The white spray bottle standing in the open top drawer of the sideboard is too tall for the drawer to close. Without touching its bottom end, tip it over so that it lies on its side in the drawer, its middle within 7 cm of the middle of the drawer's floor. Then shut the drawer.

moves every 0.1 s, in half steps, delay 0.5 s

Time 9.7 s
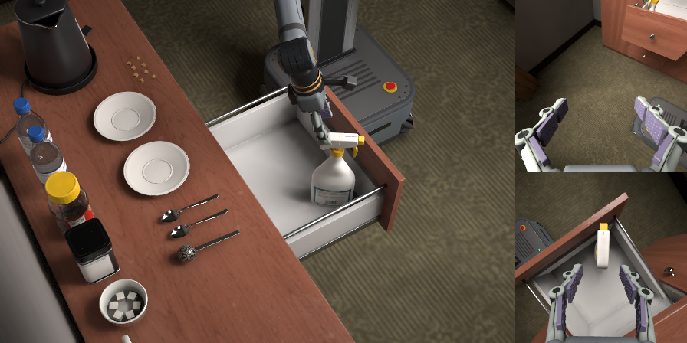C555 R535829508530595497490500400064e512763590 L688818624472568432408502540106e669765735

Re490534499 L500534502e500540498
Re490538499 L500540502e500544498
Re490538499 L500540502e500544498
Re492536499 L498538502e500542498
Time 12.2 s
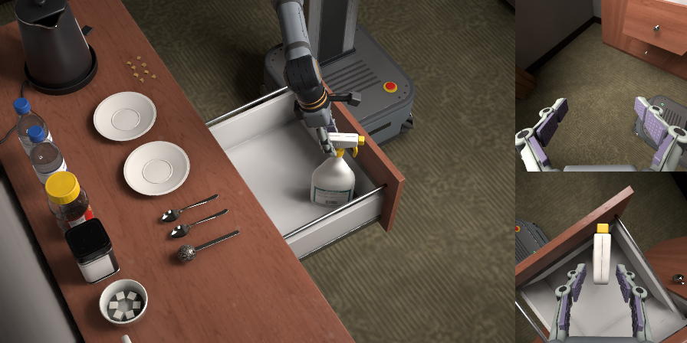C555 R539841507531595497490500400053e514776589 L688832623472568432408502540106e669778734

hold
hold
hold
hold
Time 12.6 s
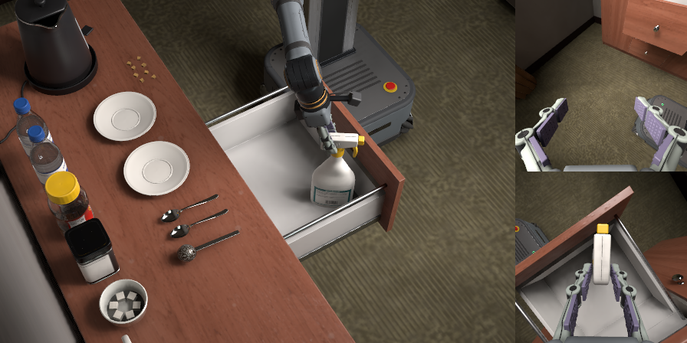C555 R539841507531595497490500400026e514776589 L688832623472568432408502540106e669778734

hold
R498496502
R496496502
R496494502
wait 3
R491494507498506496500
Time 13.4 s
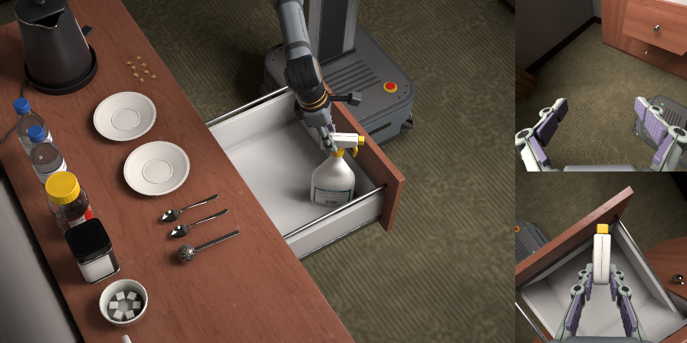C555 R539841507531595497490500400023e514777589 L688832623472568432408502540106e669778734

R481494512495512493500
R470494520493522489500
R464494522490530487500
R461496525490536485500
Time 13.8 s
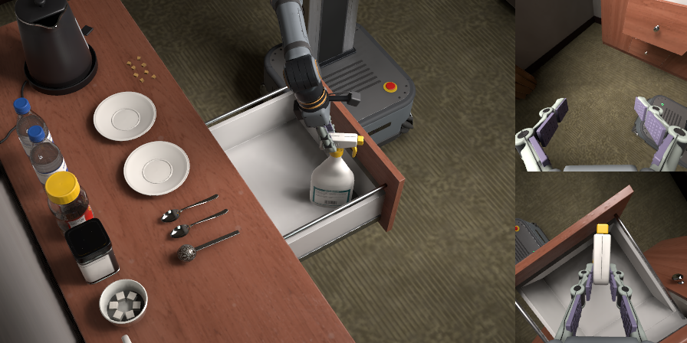C555 R539841507531595497490500400023e513777590 L688832623472568432408502540106e669778734

R459496525492540485500
R461496525496540482500
R460498523498542484500
R462498520500542482500
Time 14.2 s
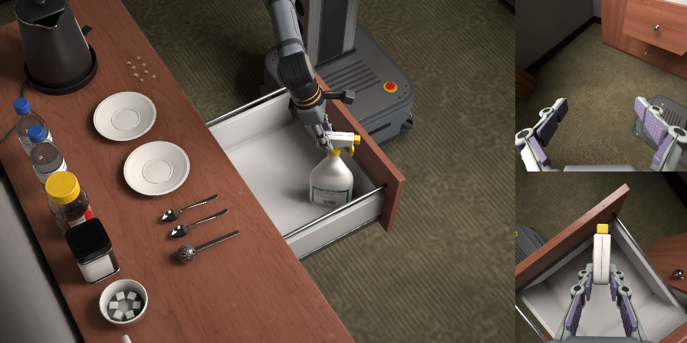C555 R537841508535593492484498401023e507779593 L688832623472568432408502540106e669778734

R462500518500542484500
R464500518502542484500
R466500518504542483500
R466502516504540483500
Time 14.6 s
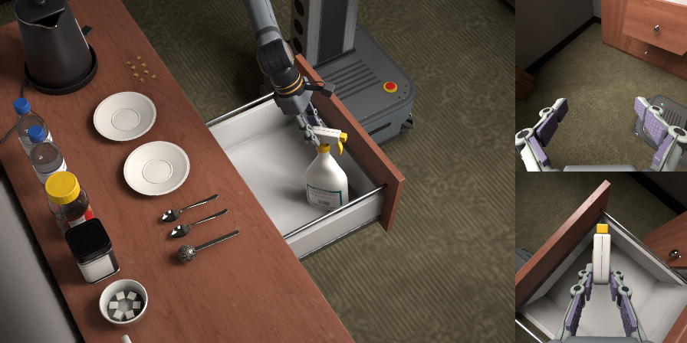C555 R530841512541588478461495408023e491780604 L688832623472568432408502540106e669778734

R468502516506540481500
R467504514506540481500
R469504514508542481500
R469506514508540481500
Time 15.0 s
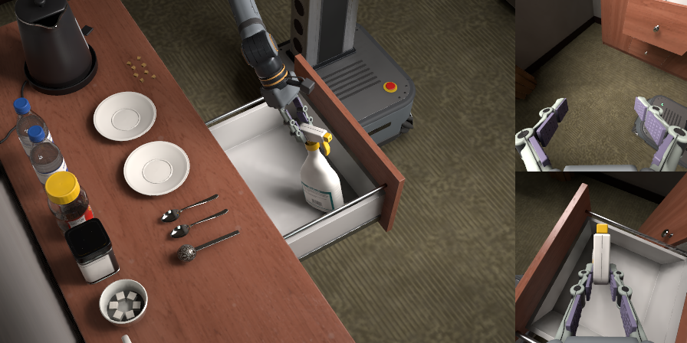C555 R523842514544583466438500421023e480776611 L688832623472568432408502540106e669778734

R469506512510540481500
R471508511512538481500
R471508509512538481500
R473510509514538480500
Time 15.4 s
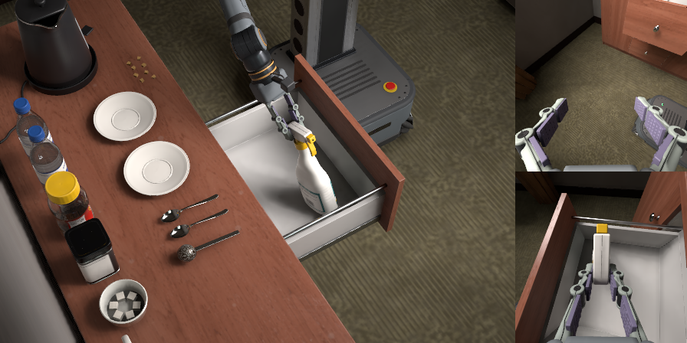C555 R518843516544578456421510439023e472771616 L688832623472568432408502540106e669778734

R473510507514538478500
R473512507514538478500
R475514507513538476500
R474514505515536476500
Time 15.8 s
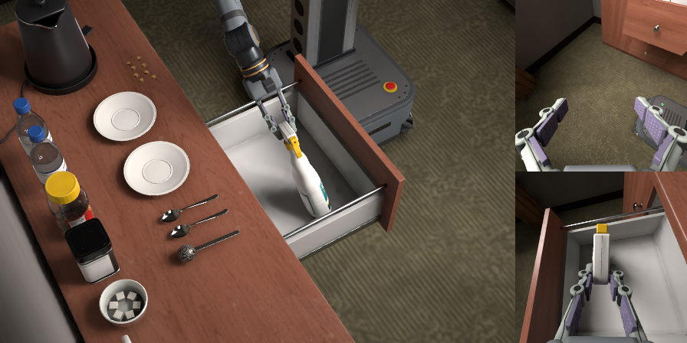C555 R512844518542574448411523461023e468767618 L688832623472568432408502540106e669778734

R474514503515536476500
R474514501515536476500
R474514501516536478500
R474514499515536476500
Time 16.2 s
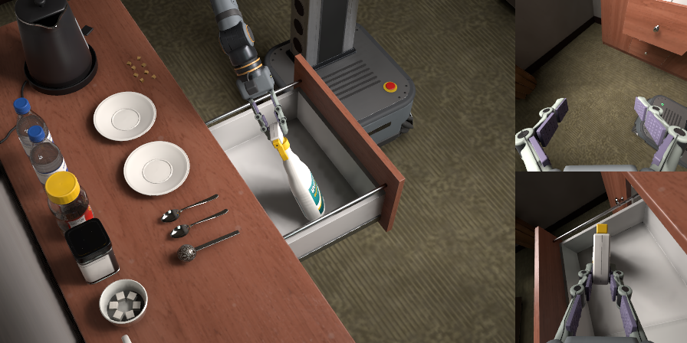C555 R507846518539572443408537485023e467765620 L688832624472568432408502540106e669778734

R474514499515536476500
R475512497515536476500
R475512497515534476500
R477510495515534474500
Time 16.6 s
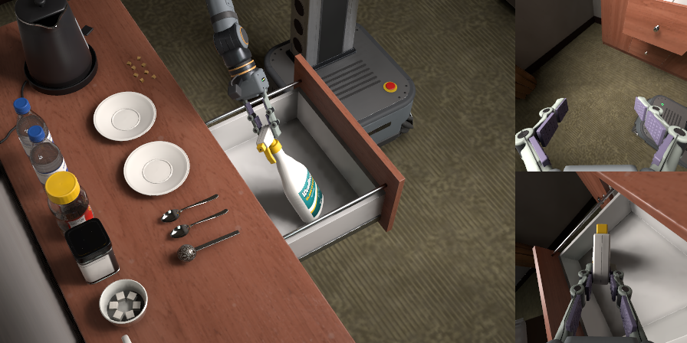C555 R503848519537572441415551509023e466765620 L688832623472568432408502540106e669779734

R479510496515534474500
R479508496515534474500
R479508496515534474500
R481506496513536476500
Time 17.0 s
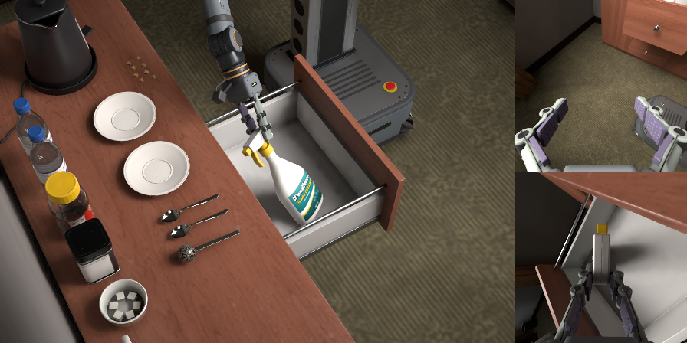C555 R499851519535573441428561532023e467767621 L688832623472568432408502540106e669779734

R482506498512540483500
R484506500511544491500
R486506502508546499500
R490506501509544505500
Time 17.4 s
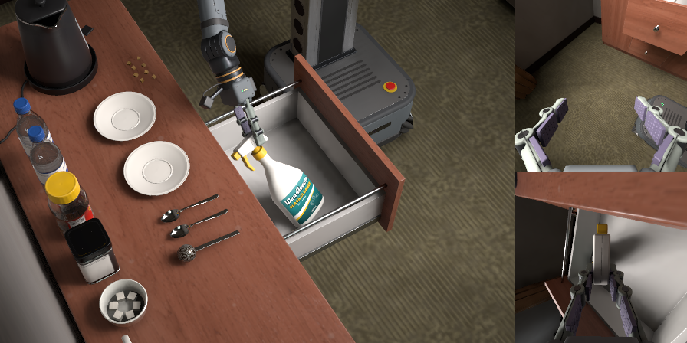C555 R495853518536573442447567552023e469769620 L688832623472568432408502540106e669779734

R490506499507546509500
R490508497509546511500 L500498502
R487510495512548513500
R487512493514548513500
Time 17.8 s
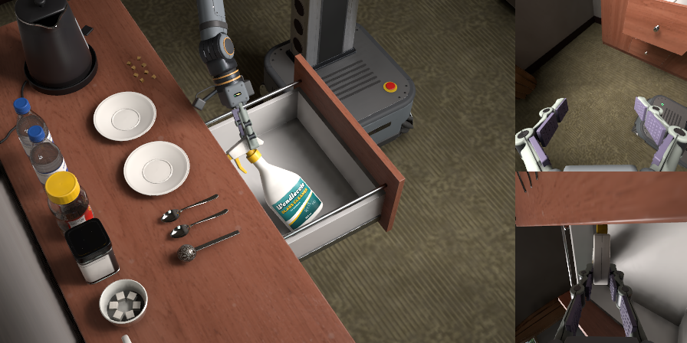C555 R492855517529574439472568568024e470771621 L688832623472568432408502540106e669778734

R487514495518548514500
R488520497522546514500
R486526502524544513500
R487544508522542514500
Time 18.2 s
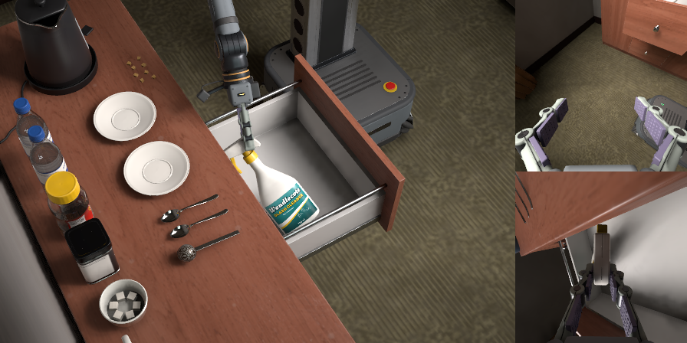C555 R491856517513576437487565575023e470772622 L688832624472568432408502540106e669779734

R490566517516542516500
R497582523510542519500
R501590528508540519500
R507586529508534517500
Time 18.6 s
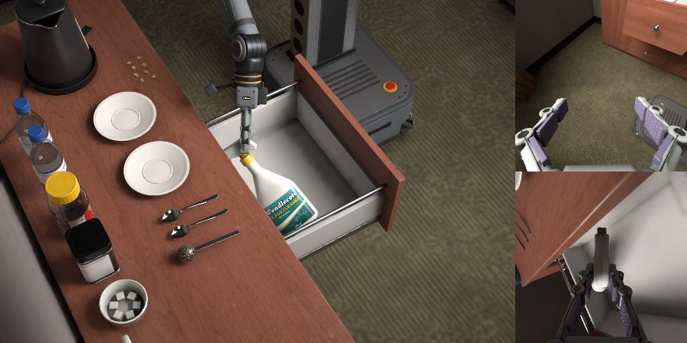C555 R490857516492580440505560580024e475778621 L688832624472568432408502540106e669779734

R509580529507528511500
R511568523505522507500
R508558521504516504500
R506546517506512501500
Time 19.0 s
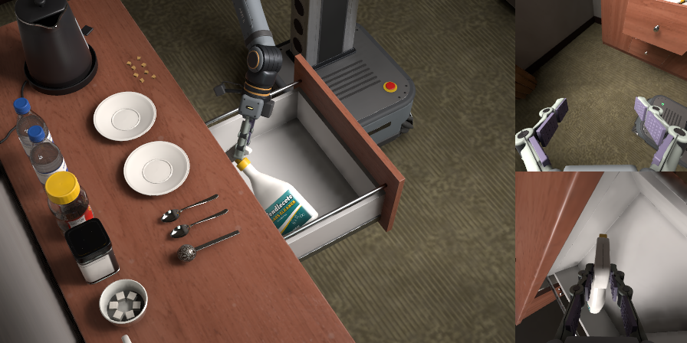C555 R487867517469581450525558578025e492790619 L688832624472568432408502540106e669778734

R506536515506508501532
R508522517
R510510519506500501540
R513506527502498500540
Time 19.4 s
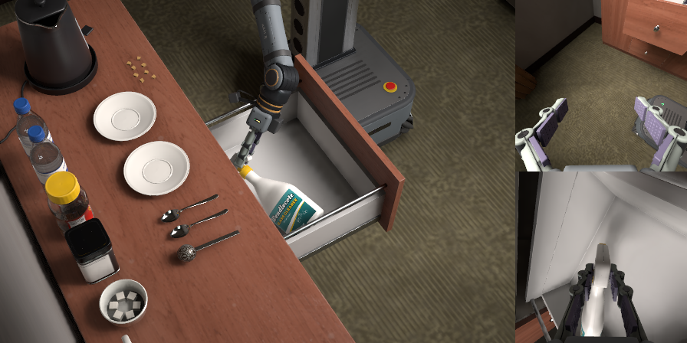C555 R488879521458579456535559572025e502794616 L688832624472568432408502540106e669778734

R516506532502498500540
R518516536509500495540
R518520532519500490531
R515522528528500485500
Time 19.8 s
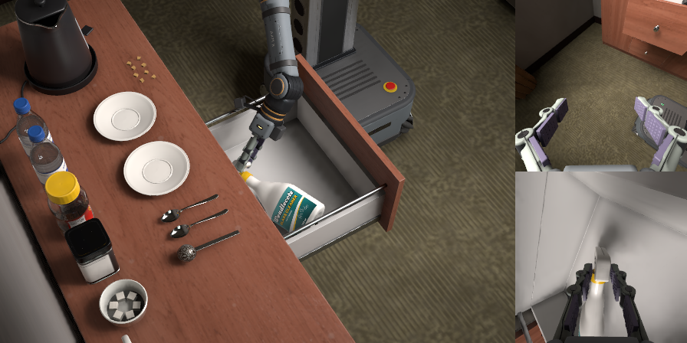C555 R489886523454579460540559570036e509795613 L688832624472568432408502540106e669778734

R513520525534500480500
R510512519536500478500
R508504515536500480500
R505498509524500485500
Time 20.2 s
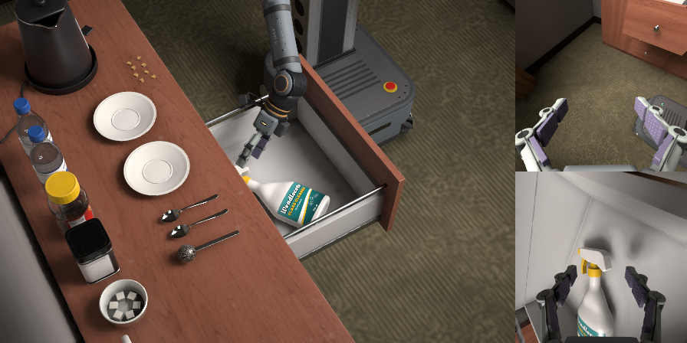C555 R492887528455580461540557572088e508796617 L688832624472568432408502540106e669778734

hold
hold
hold
R502470502
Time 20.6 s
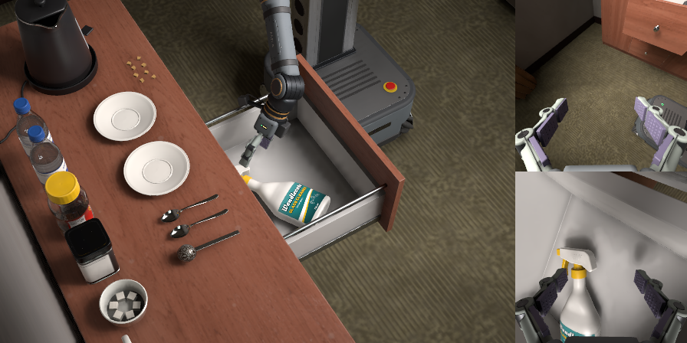C555 R494891532465591479545536582106e509794611 L688832624472568432408502540106e669778734

R504438502500498500460
R511402505500490500460
R517382508500480500460
R532374513500468502460
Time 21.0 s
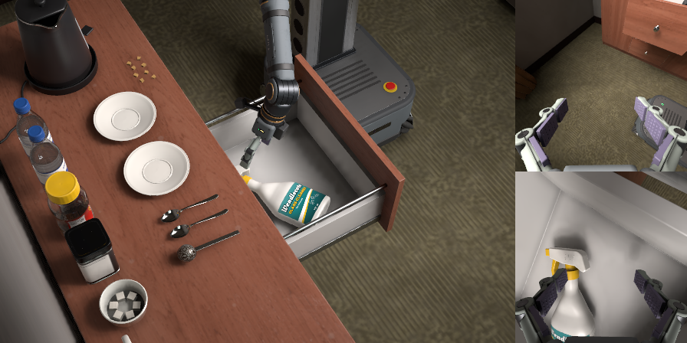C555 R495891533470594487546527584106e509792608 L688832623472568432408502540106e669778734

R546376515500460502460
R560388517500456502460
R568400516500454502460
R575414520500452502460
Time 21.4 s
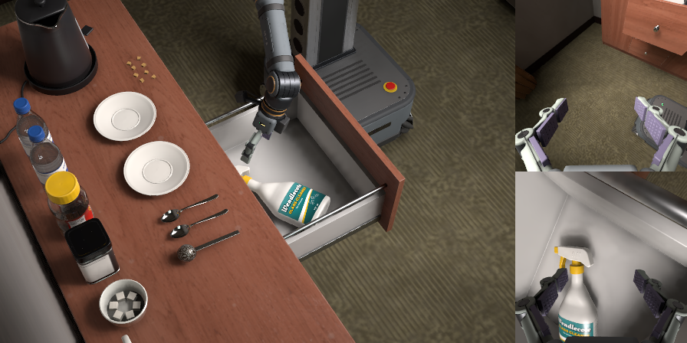C555 R496883533470594486545527585102e503793613 L688832623472568432408502540106e669778734

R581426523502452502466
R589440524500452502500
R596454527500454502500
R604468530500454502500
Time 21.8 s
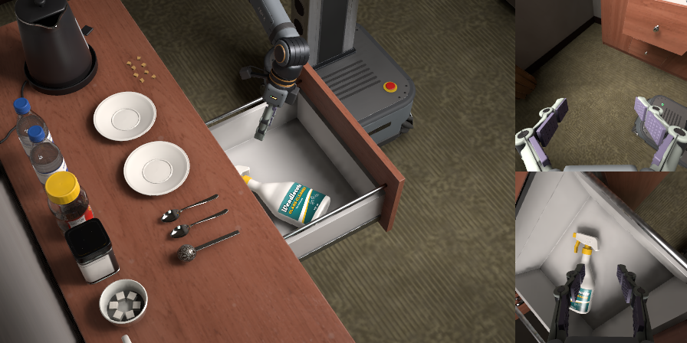C555 R503862535472594479526528592048e489789621 L688832624472568432408502540106e669778734

R608478532500454502500
R615488535500454502500
R619496537498454502500
R621512539498456502500
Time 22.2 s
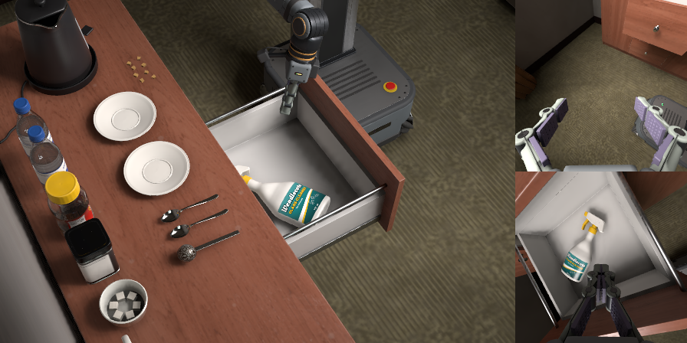C555 R516848539478593472498529596000e485788623 L688832624472568432408502540106e669778734

R615530535498462502500
R581564525500472502500
R542592511500484500500
R498596498
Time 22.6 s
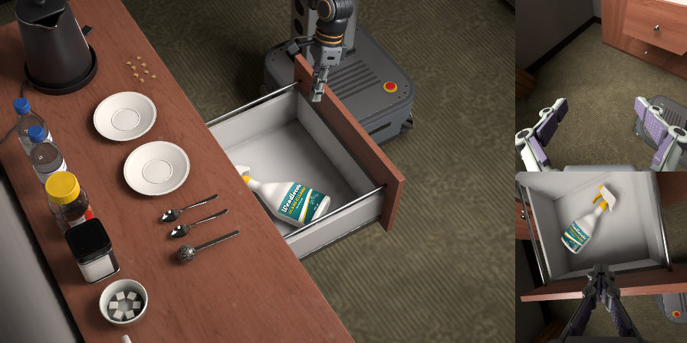C555 R535844544486593466471529591000e495796629 L688832624472568432408502540106e669778734

R472580487
R455548479
R447522474498500500500
R436506467498500502500
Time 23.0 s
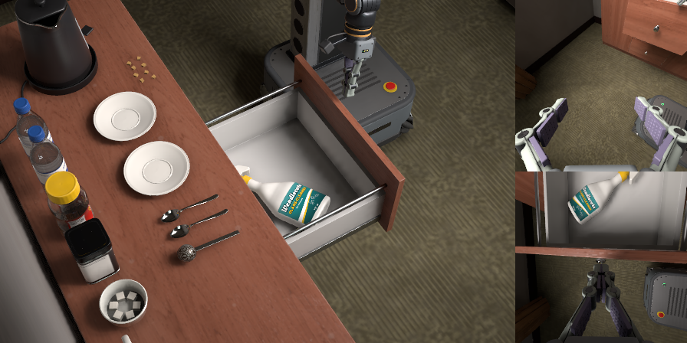C555 R556851551492593463449528581000e518805641 L688832624472568432408502540106e669778734

R417502457497500508500
R391502442495502511500
R374502432494502515500 L492496497
R363500425494504517500
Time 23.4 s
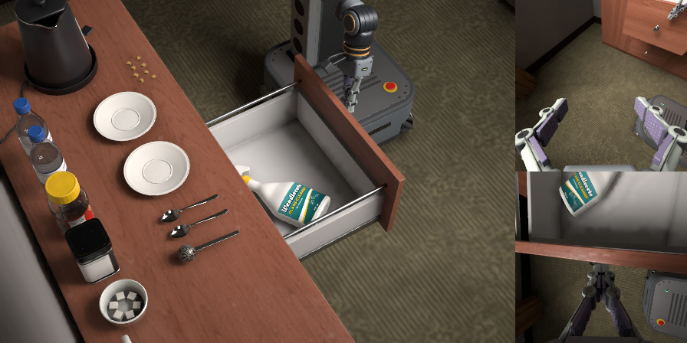C555 R552864548493593463447528580000e514804639 L688832624472568432408502540106e669778734

R363500427494504519500
R365500427494504521500
R365498429494502521500
R365498429492502521500
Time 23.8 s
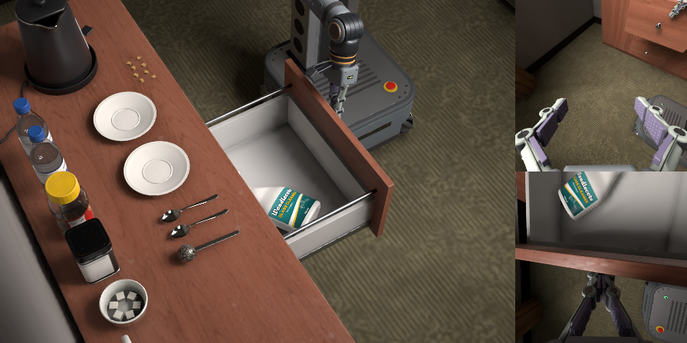C555 R543864543493592462447528580000e507802634 L689832624472568432408502540106e669778734

R363496429494504519500 L496496498
R365496429494504517500
R370494432496502515500
R383494441 L496498500
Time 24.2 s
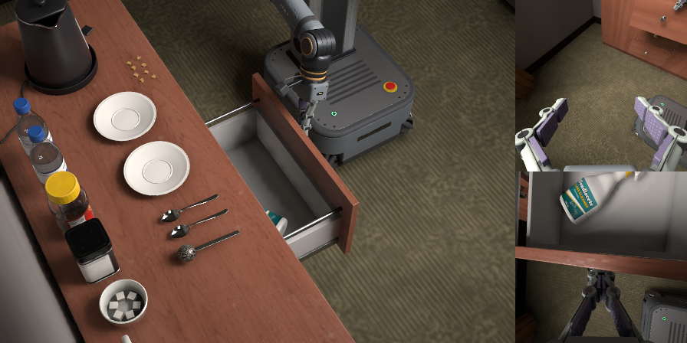C555 R522865530485590460446526580000e497796625 L688832624472568432408502540106e669778734

R400494449497502508500
R421494463
R438494471
R451494479
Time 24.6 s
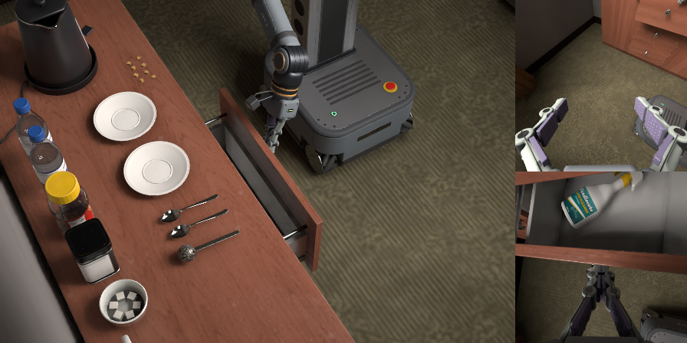C555 R499865517476587458444523580000e494789615 L688832624472568432408502540106e669778734

R460494484
R464494486
R466494488
hold
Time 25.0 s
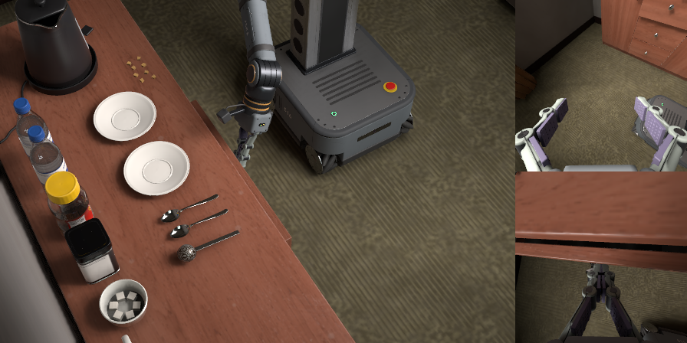C555 R485865509474586457444522580000e494786609 L688832624472568432408502540106e669778734

hold
hold
R507488509498500504535
R533478524498500504540
